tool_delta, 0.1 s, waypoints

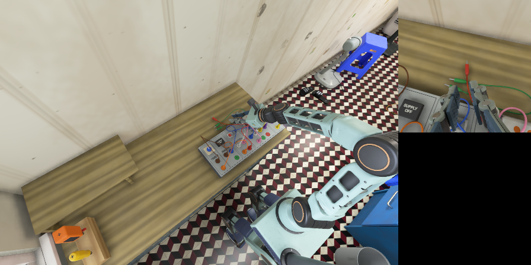R 220 807 521, -51 77 40, 43 -18 89, 20. Base. Camera 952, 4 88 47, 100 -4 0

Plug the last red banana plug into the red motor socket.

R488502553498509529500 B500499500
